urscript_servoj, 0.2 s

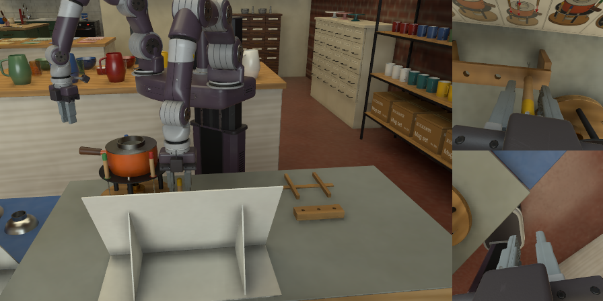R joints 13 15 36 103 0 26 -19, 387 -266 238, -1 0 -100, 10 -99 0, 25. L joints 17 38 33 87 0 22 20, 436 301 146, -1 0 -100, 59 -81 0, 34. Torso joints 824. Base. Camera 1108 936 645, -75 -54 -38, -58 82 -1
servoj([0.2340, 0.2671, 0.6349, 1.7960, -0.0019, 0.4473, -0.3350]) # right
rq_move(187) # right
servoj([0.2906, 0.6697, 0.5793, 1.5140, -0.0015, 0.3843, 0.3438]) # left
rq_move(163) # left
set_torso([0.824])
set_base([0.000, 0.000, 0.0000])

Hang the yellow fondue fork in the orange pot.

servoj([0.2338, 0.2679, 0.6346, 1.7952, -0.0021, 0.4480, -0.3345]) # right
servoj([0.2880, 0.6666, 0.5825, 1.5173, -0.0092, 0.3746, 0.3536]) # left
rq_move(255) # left
set_base([0.000, 0.000, -0.0003])
